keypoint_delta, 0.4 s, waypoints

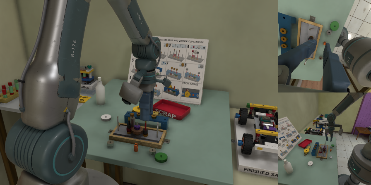R 22 440 778, -1 100 -7, -30 -7 -95, 25. Base. Camera 579, 0 40 91, 100 0 0

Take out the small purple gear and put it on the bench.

R470529557496501496496499496 B500500500
